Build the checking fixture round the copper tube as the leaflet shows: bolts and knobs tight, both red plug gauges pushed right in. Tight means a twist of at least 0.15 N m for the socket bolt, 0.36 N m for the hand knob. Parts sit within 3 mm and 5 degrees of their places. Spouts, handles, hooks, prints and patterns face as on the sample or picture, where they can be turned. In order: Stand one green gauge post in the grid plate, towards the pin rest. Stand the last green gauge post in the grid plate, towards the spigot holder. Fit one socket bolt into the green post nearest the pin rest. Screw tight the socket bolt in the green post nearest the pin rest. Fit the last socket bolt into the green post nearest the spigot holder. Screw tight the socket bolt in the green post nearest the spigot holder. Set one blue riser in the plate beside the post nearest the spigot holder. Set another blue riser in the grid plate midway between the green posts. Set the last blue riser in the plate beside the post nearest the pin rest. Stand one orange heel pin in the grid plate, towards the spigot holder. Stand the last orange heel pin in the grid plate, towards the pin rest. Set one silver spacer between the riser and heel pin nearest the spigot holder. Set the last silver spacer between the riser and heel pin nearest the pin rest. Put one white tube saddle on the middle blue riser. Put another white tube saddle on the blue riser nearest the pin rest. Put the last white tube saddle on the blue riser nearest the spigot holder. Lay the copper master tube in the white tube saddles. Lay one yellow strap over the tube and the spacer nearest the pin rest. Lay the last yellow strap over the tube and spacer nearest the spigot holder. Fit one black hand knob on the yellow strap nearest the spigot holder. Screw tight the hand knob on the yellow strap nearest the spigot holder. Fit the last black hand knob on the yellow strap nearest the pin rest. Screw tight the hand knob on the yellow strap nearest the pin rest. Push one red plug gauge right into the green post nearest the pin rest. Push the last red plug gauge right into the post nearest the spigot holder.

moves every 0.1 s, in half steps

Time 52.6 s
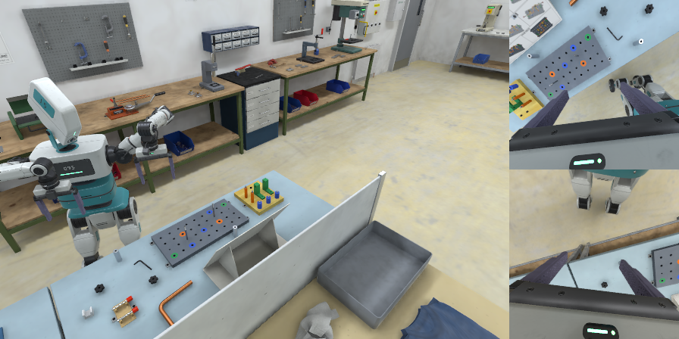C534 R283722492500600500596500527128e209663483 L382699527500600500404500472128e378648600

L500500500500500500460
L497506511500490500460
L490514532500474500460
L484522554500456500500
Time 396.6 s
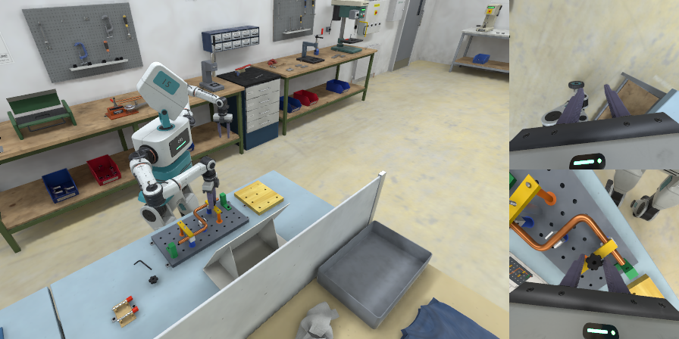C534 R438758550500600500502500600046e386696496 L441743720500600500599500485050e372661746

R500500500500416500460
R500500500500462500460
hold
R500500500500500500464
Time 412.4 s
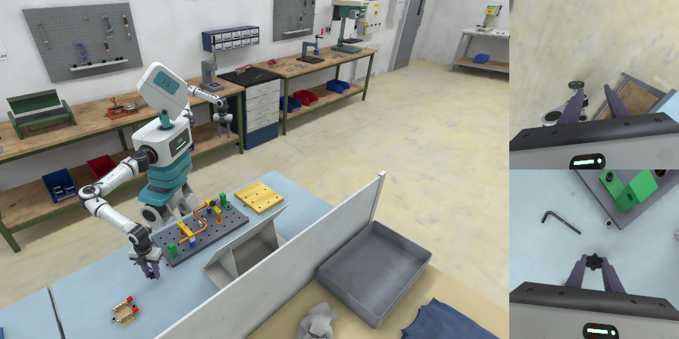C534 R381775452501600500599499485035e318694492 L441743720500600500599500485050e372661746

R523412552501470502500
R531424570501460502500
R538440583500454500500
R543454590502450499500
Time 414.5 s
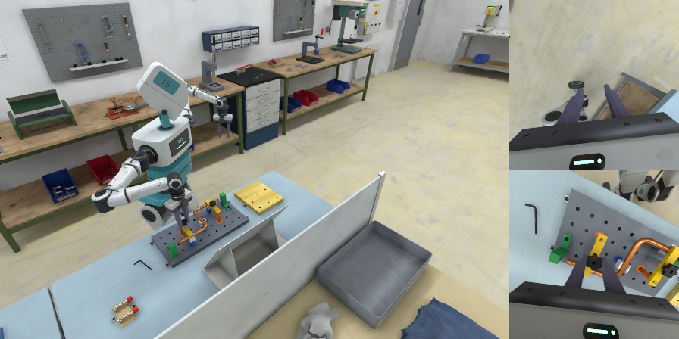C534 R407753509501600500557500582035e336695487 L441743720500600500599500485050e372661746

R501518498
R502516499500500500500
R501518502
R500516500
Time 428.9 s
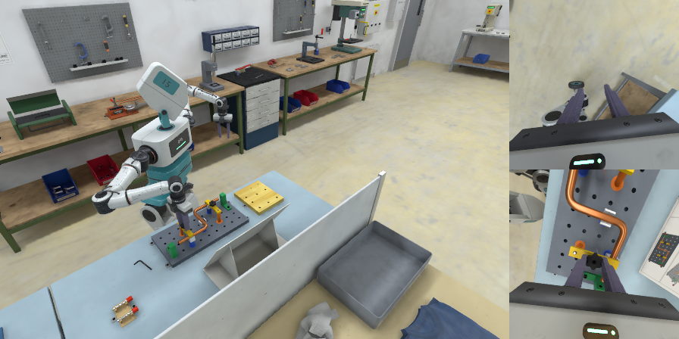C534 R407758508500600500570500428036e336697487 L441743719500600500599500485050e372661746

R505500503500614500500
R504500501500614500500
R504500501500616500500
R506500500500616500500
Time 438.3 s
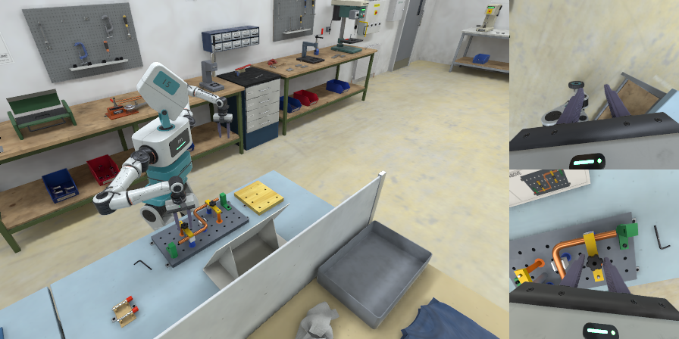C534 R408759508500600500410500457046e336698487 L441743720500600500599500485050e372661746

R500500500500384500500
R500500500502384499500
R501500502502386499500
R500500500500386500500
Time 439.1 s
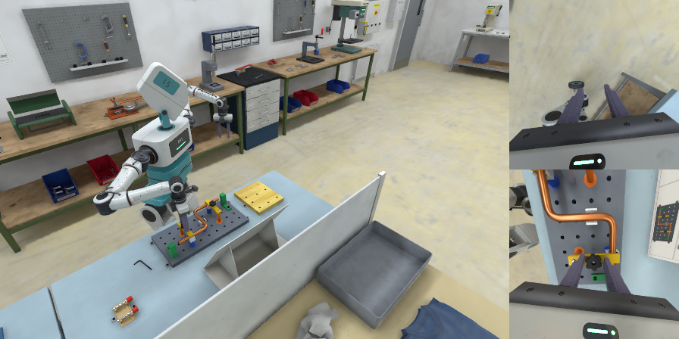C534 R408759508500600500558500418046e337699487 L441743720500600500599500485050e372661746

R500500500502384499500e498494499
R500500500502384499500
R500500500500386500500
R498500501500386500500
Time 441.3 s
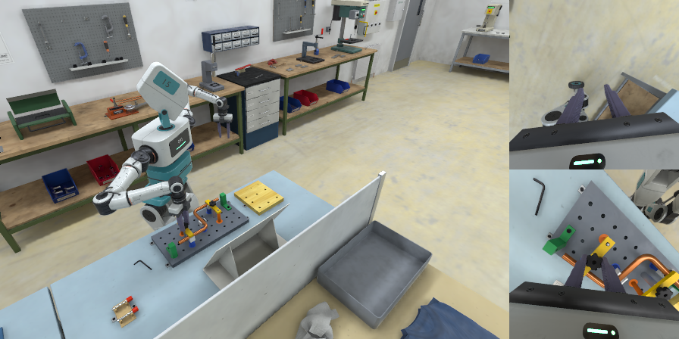C534 R408759508500600500539500592036e336698487 L441743720500600500599500485050e372661746

R500500500500612500500
R501500502500612500500e501494498
R501500502500612500500
R501500502500612500500
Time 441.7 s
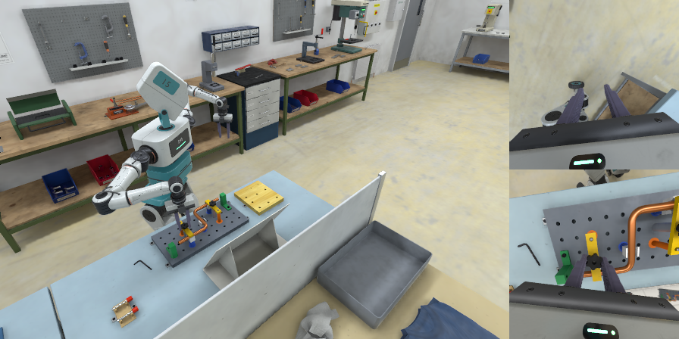C534 R408759508500600500595500531036e336698487 L441743719500600500599500485050e372661746

R501500502500612500500
R502500501500612500500
R502500501500612500500
R502500501500612500500
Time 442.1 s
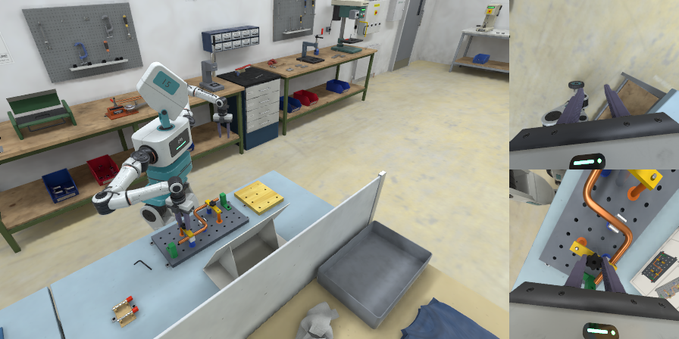C534 R407759508500600500586500449036e336698487 L441743719500600500599500485050e372661746

R502500501500612500500
R504500501500612500500
R504500501500612500500
R504500501500614500500
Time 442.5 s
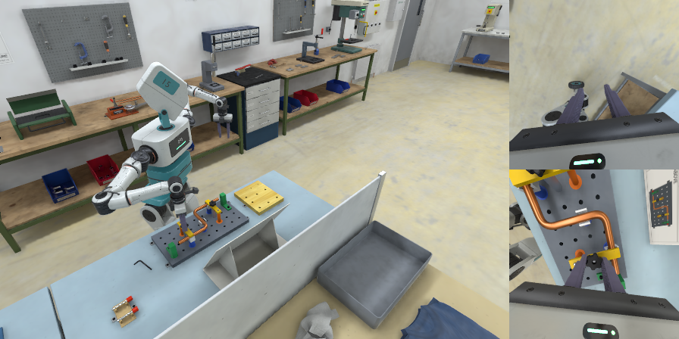C534 R407759508500600500519500402036e336698487 L441743720500600500599500485050e372661746

R504500501500614500500
R504500499500612500500
R504500499500612500500
R504500499500612500500e504496499
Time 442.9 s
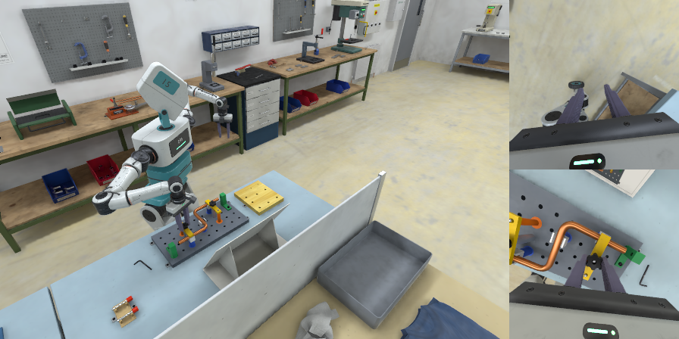C534 R407759509500600500439500421036e336698487 L441743720500600500599500485050e372661746

R504500499500612500500
R504500499500614500500
R503500497500614500500
R503500497500608500500
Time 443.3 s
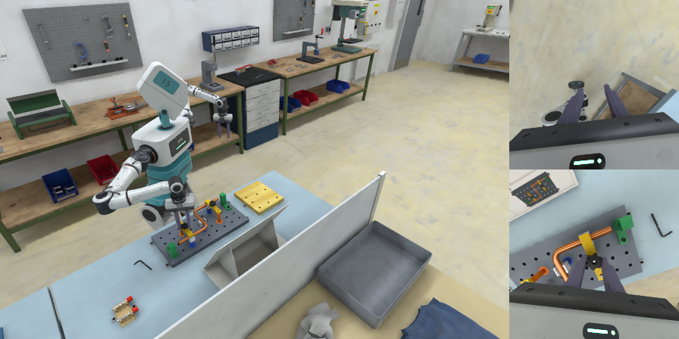C534 R408759509500600500400500494036e336698487 L441743720500600500599500485050e372660746

R503500497500584500500
R501500498500556500500
R501500498500530500500
R501500498500514500500
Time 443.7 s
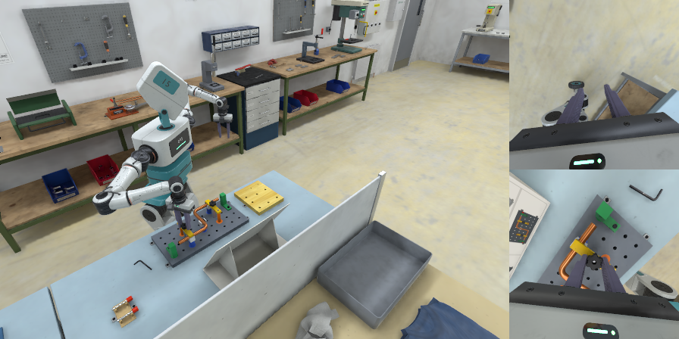C534 R408759509500600500406500535036e336698487 L441743720500600500599500485050e372660746

hold
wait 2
R501500498500508500510
hold
hold
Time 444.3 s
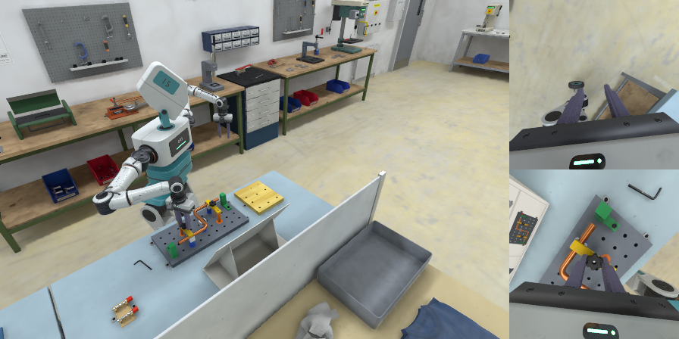C534 R408759509500600500407500536036e336698487 L441743720500600500599500485050e372660746

hold
hold
hold
hold
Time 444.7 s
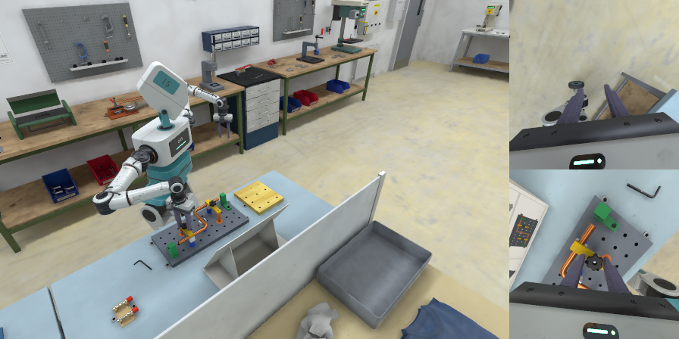C534 R408759508500600500408500539046e336698487 L441743720500600500599500485050e372660746

hold
R499478498500496500500
R497456490502488499496
R487458462504464499500
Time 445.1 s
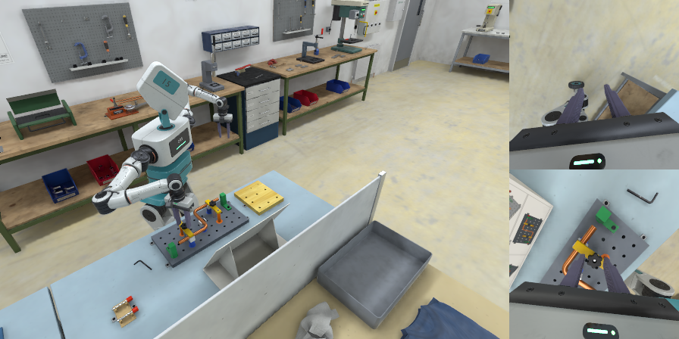C534 R407753507500600501405500531046e336697487 L441743720500600500599500485050e372660746

R474476432506438498500
R468496418506424500500
R467512416506420500500
R467518416506420500500
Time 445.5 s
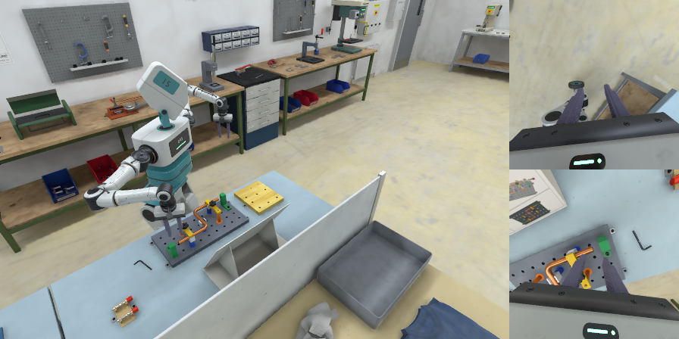C534 R400753489498600507403500476042e328694488 L441743720500600500599500485050e372661746

R467520414504420501500
R467520414505420503500
R467520414504420505500
R467520416504418505500
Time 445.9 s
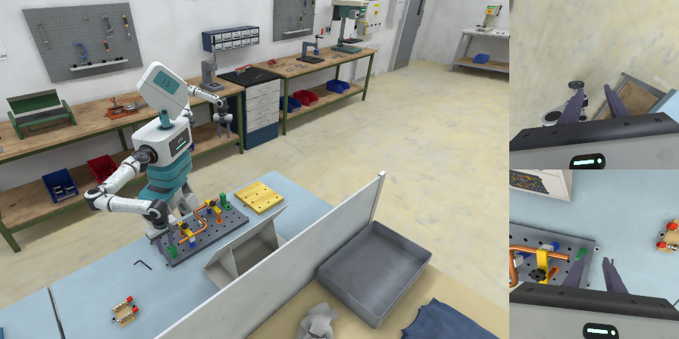C534 R393757470491599508434500425042e327694489 L441743720500600500599500485050e372661746

R467520414504418505500
R466520412502420506500
R466520412500420506500
R468518411498418507500
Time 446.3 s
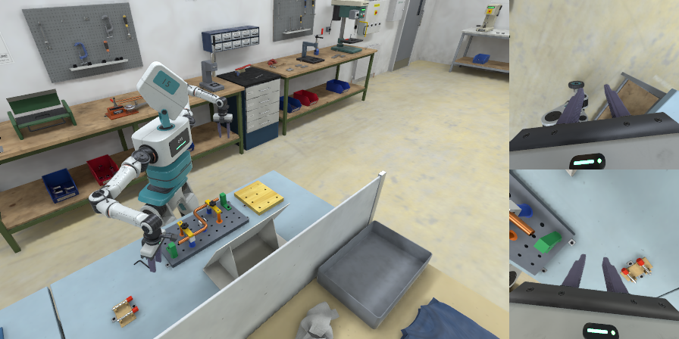C534 R386762450483599503488501401042e332697487 L441743720500600500599500485050e372661746

R470518411498418507500
R470520409498420507500
R470520409496420507500
R472522408493420506500
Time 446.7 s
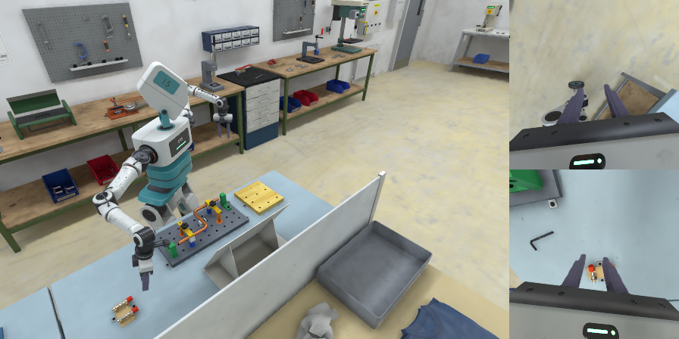C534 R379765433480598492540501408042e335699487 L441743719500600500599500485050e372660746

R475528412493422506500e501498498
R480534431495440504500
R491536455496460501500
R498526478496480501500
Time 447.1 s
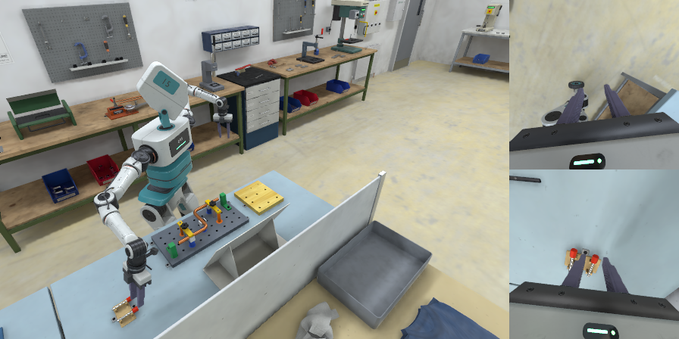C534 R375773418483597481577501436042e336699487 L441743719500600500599500485050e372661746

R500508494
hold
R500498500500500500500
hold
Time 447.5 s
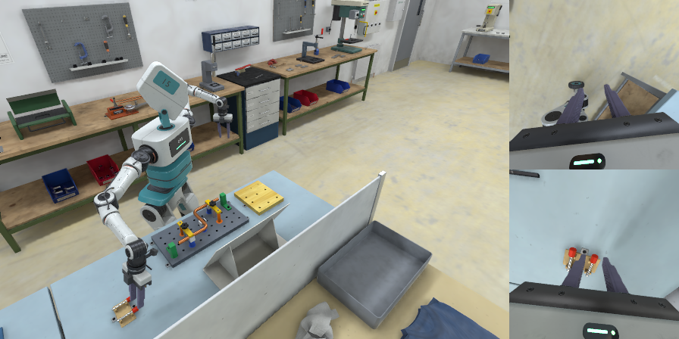C534 R375773417483597480578500437042e336700487 L441743720500600500599500485050e372661746

hold
hold
R498520494500496500500e500514500 Le498512499
R495538489500494500500
R495540489
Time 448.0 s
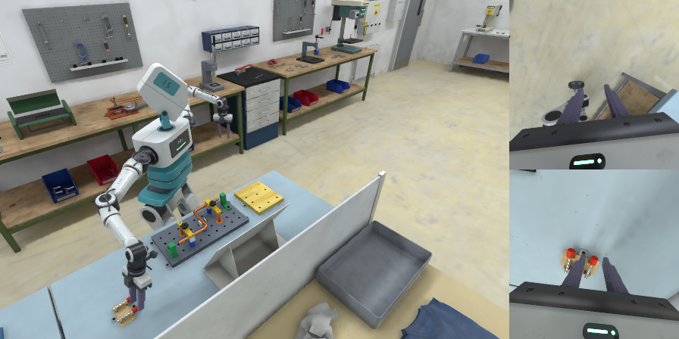C534 R374777417484597480579500439042e337702487 L441743720500600500599500485050e372662746

R496530493499500498460
R497518497
hold
hold
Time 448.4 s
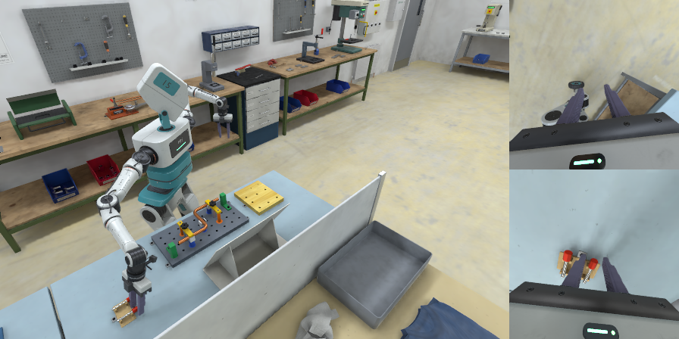C534 R373782415485597480579500439038e338703487 L441743720500600500599500485050e372662746

hold
hold
hold
hold
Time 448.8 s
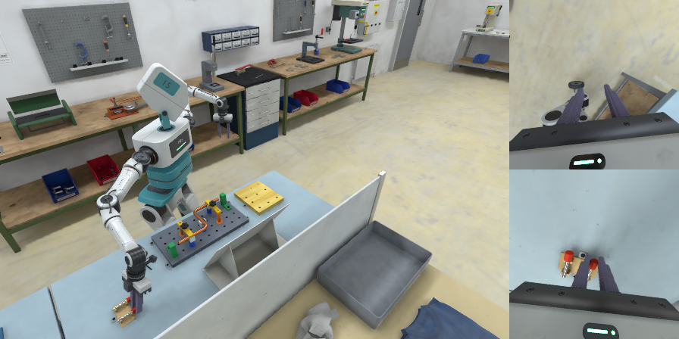C534 R373782416484597480579500438020e338703487 L441743720500600500599500485050e372662746

R503500497498498501522
hold
hold
hold
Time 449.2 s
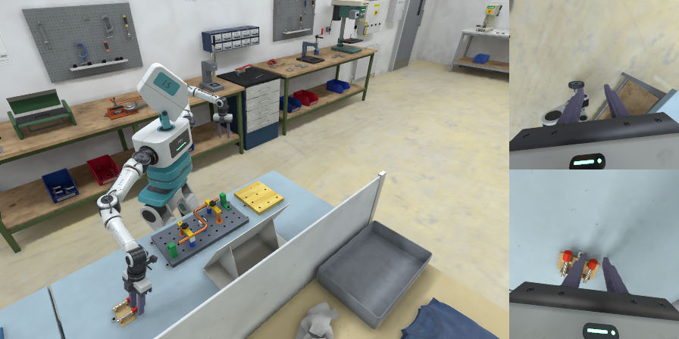C534 R373782415484597479579500439042e338703487 L441743719500600500599500485050e372662746

hold
hold
R502488501
R506470507
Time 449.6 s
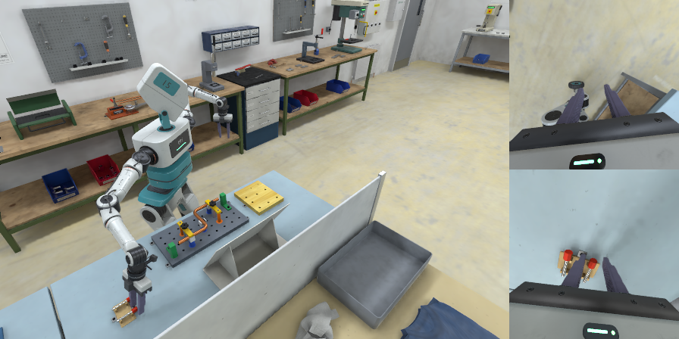C534 R374780416484597479579500439042e338703487 L441743719500600500599500485050e372662746

R507460509
R504462507
R504474505
R503488503
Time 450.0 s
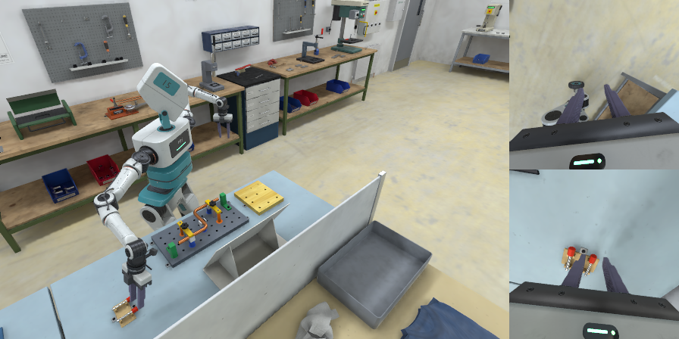C534 R375773417484597479579500439042e336701487 L441743720500600500599500485050e372662746

hold
R500500500
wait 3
R487502514500506500500
R475500530500514500500
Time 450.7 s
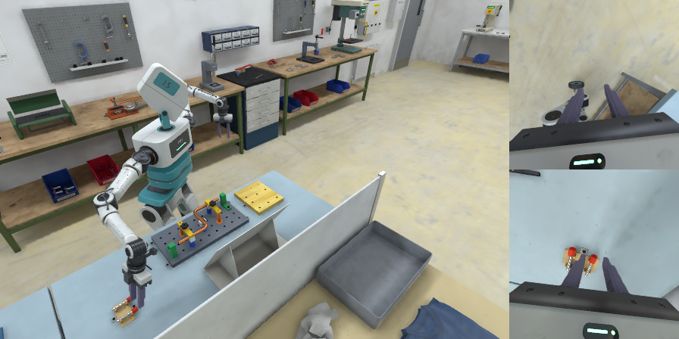C534 R374773418484597479578500438042e334700487 L441743719500600500599500485050e372662746

R462500542502520499500
R458500550502524499500
R466500541502520499500
R481500526502512499500
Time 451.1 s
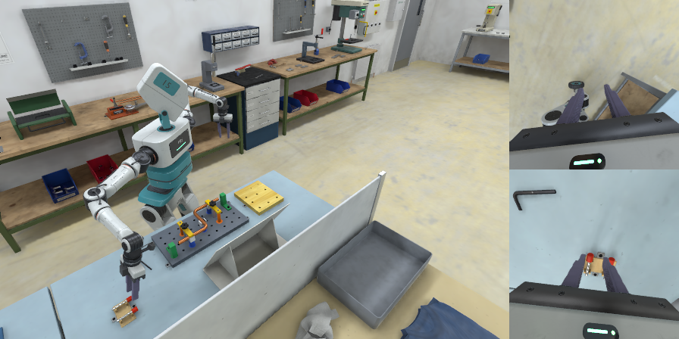C534 R366773428481597482568500426042e324695489 L441743720500600500599500485050e372662746

R491500511
R497500503500502500500
hold
hold
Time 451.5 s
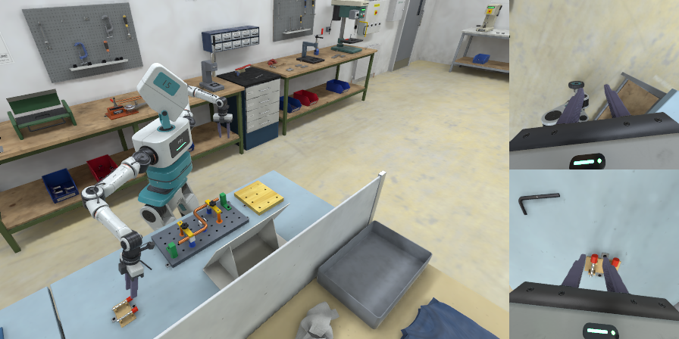C534 R365773429481597483566500425042e323694490 L441743720500600500599500485050e372662746

hold
R498520494501502502500
R495538489
R495542489500502500500
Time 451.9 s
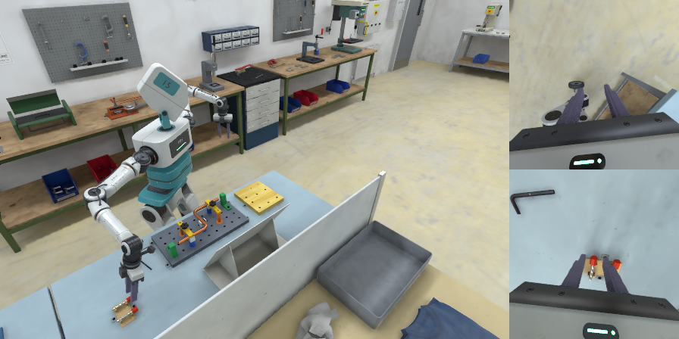C534 R364778427480597484565501424042e325695489 L441743719500600500599500485050e372662746

R494534493500502500460
R495518497500500500460
R500504500500500500460
R500500500500500500500
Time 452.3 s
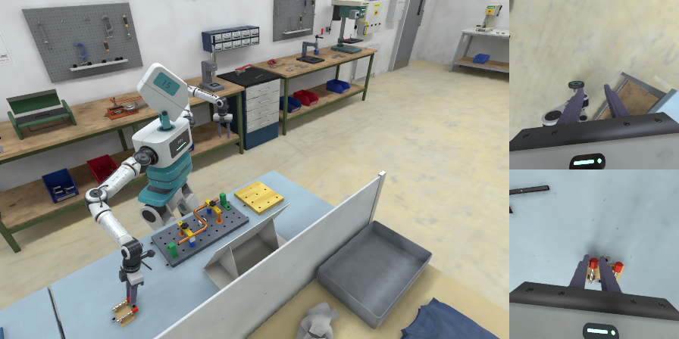C534 R363782427480597484564501423025e326696489 L441743720500600500599500485050e372662746

R500500500500500500475
hold
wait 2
R501478502500504500500
R500456508500514500500
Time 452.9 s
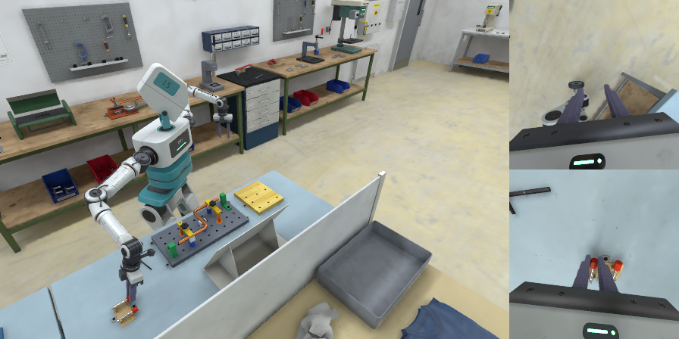C534 R363779427479597484562501422018e325696489 L441743719500600500599500485050e372662746

R504458520500542500500
R505474532500566500500
R508486535500576500500
R509490537500580500500
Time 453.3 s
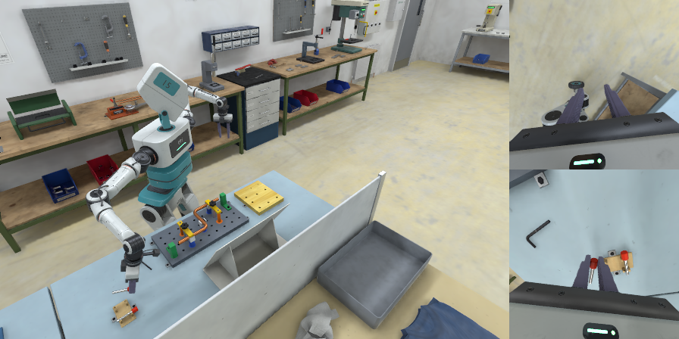C534 R365773434475597496518500402018e327697489 L441743719500600500599500485050e372662746

R509492537500580500500
R511494537500580500500
R511494538501580502500
R511492538501578502500
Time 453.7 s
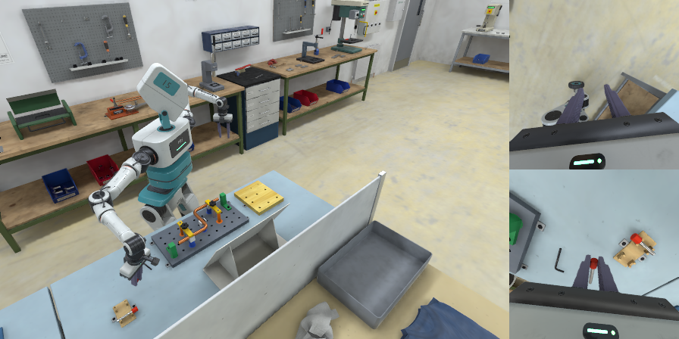C534 R366772441476597510465501406018e330698488 L441743720500600500599500485050e372662746

R512492536500578500500
R512492536500580500500
R512492536500580500500
R512492536500580500500
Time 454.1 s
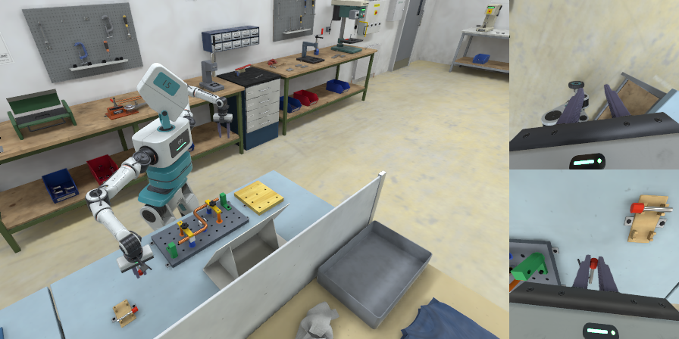C534 R370770450487597523414500449018e327696489 L441743719500600500599500485050e372662746

R514492535500580500500
R516492533500580500500
R515492531502580499500e462480513
R515490531502580499500
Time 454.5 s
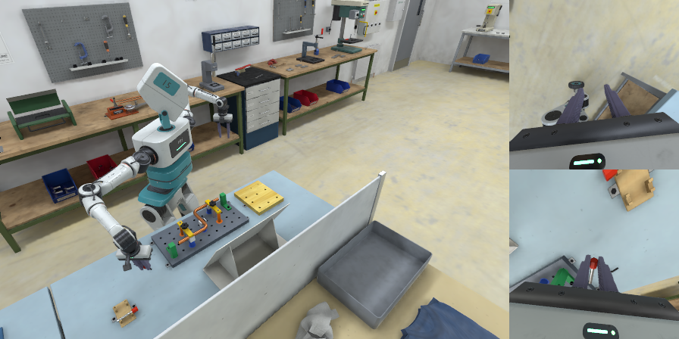C534 R373768458503597526400501508018e319691491 L441743720500600500599500485050e372662746

R515490531500580500500
R513492530501578502500
R514492527502576499500
R514494525502570499500
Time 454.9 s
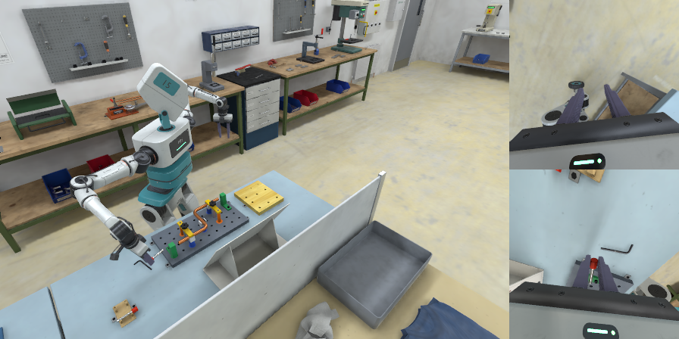C534 R376767464516597520421500562018e310685497 L441743720500600500599500485050e372662746

R509494518500552500500
R505496511500532500500
R501498504502516499500e493502504
R500500500
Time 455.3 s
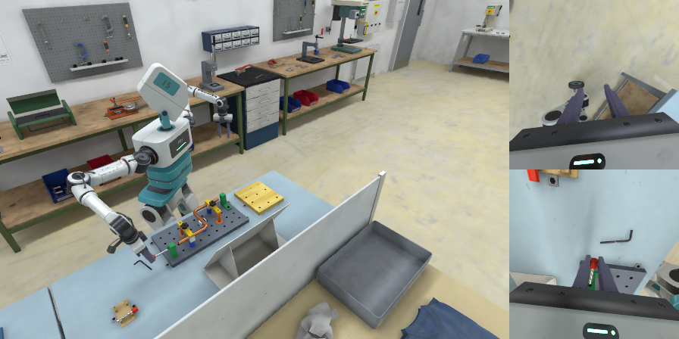C534 R377766466520596517436500577018e306682500 L441743720500600500599500485050e372662746

hold
hold
hold
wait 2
R506500507500496500500
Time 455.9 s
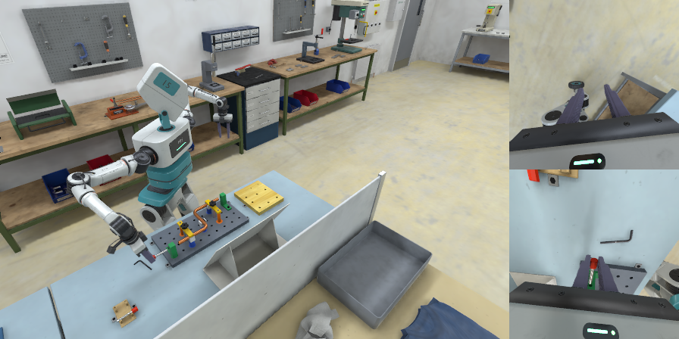C534 R377766466520596517436500577018e306682500 L441743720500600500599500485050e372662746

R512500513
R513500515
R512500511500498500500
R511500509
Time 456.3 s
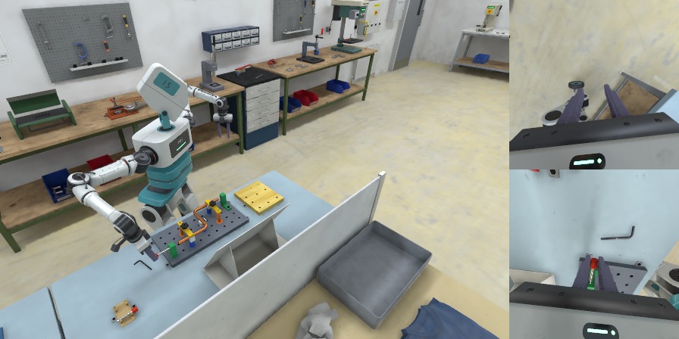C534 R380766469520597517434500576018e307682499 L441743720500600500599500485050e372662746

R512500511
hold
hold
R503500503
hold
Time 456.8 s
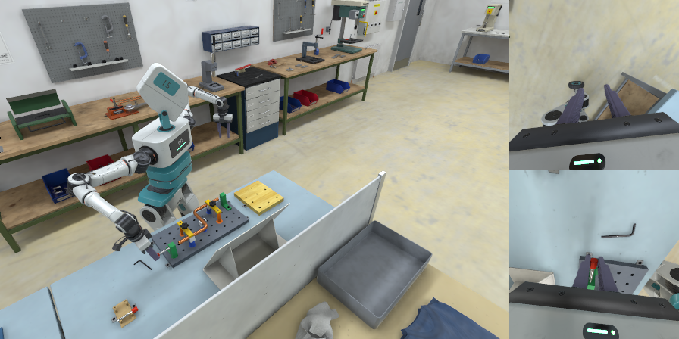C534 R381766469520597517435500576018e307682499 L441743719500600500599500485050e372662746

R506500505
R517500514
R531500527
R539500535
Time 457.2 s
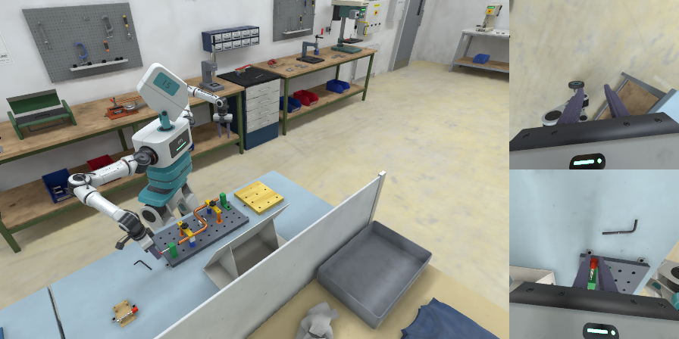C534 R384766472519597517435500576018e308683498 L441743719500600500599500485050e372662746

R542500538
R539500535
R531500529
R520500517
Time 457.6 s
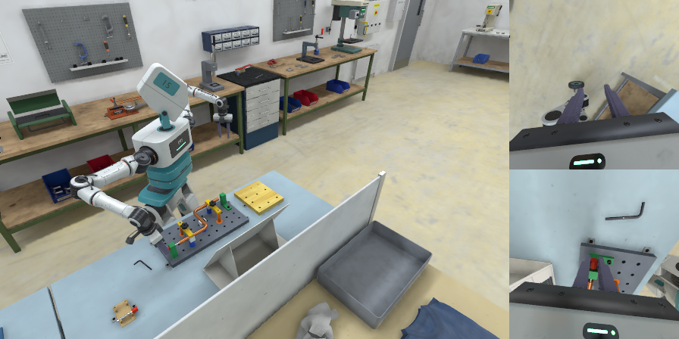C534 R391766478519597517434500575018e311684496 L441743719500600500599500485050e372662746

hold
R506500507
R501500504
hold
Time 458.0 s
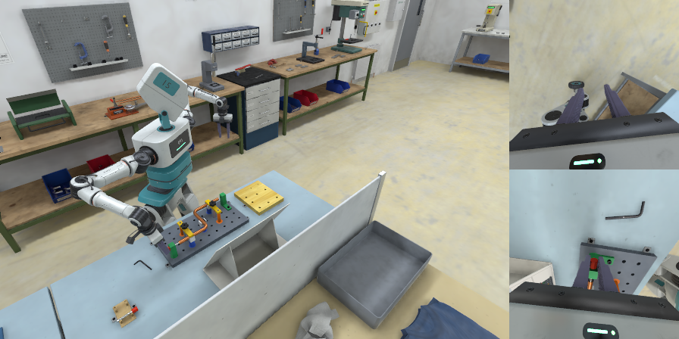C534 R391766478519597516435500576018e311684496 L441743719500600500599500485050e372662746

hold
R500500500500500500500
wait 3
R500500500500500500514
hold
hold
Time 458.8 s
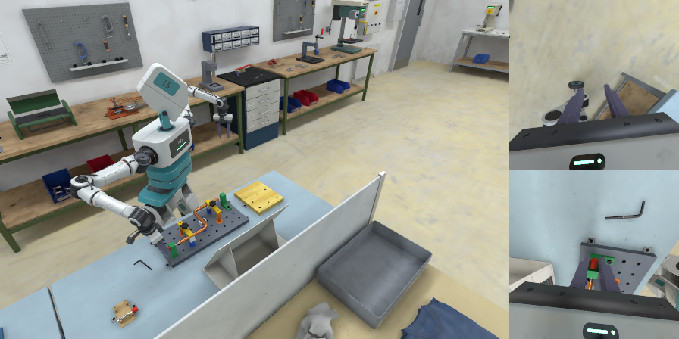C534 R391766478519597516435500576032e311684496 L441743720500600500599500485050e372662746

hold
hold
hold
R501482502
R501464504502494499500
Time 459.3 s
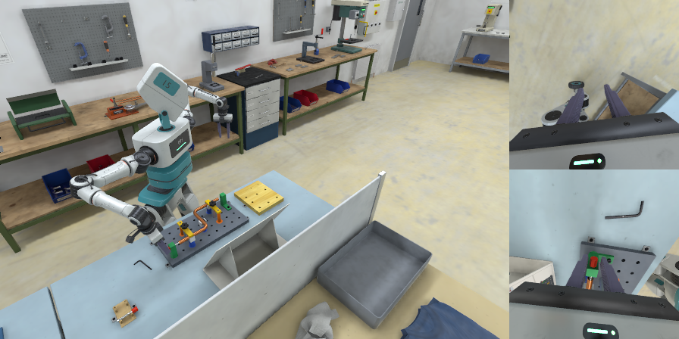C534 R391765478519597517435500576032e310684496 L441743719500600500599500485050e372662746

R499448511501476498500
R495442518503458497500
R493450519504456499500
R496466516504464499500
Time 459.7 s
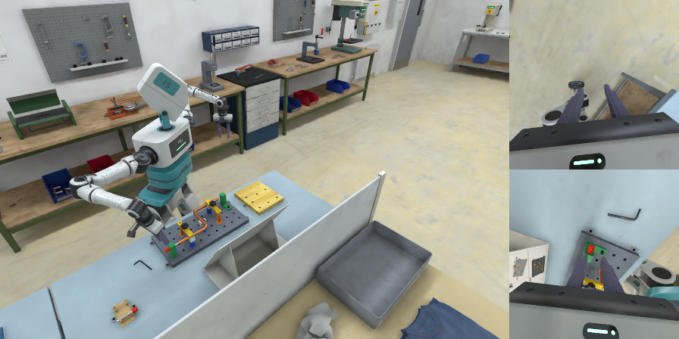C534 R390753481516596523418500557032e311684496 L441743720500600500599500485050e372662746

R498482509502478499500
hold
hold
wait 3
R500502500
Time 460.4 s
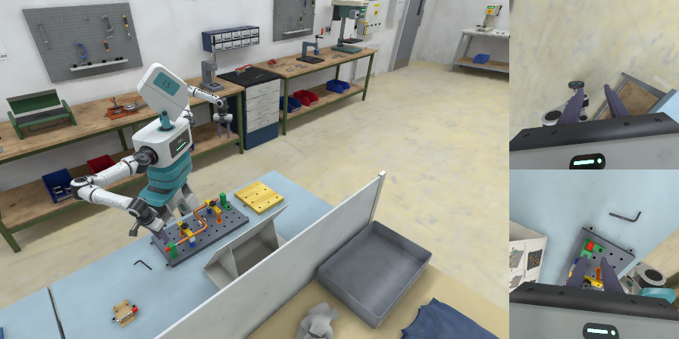C534 R390751482514596525413500549032e312685496 L441743720500600500599500485050e372662746

hold
hold
hold
B500500505
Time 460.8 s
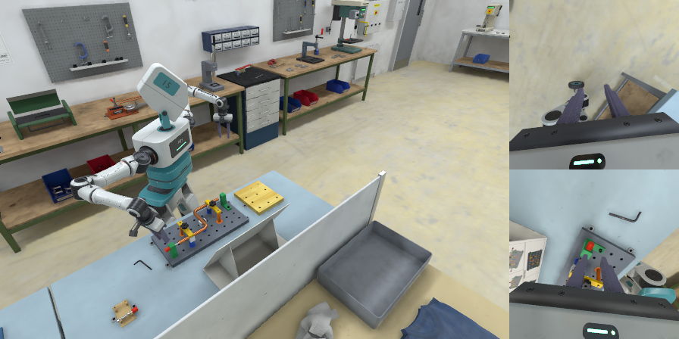C534 R390751482514596525413500549032e312685496 L441743720500600500599500485050e372662746

B500500519
B500500537
R502500501 L499500502 B500500551
B500500557
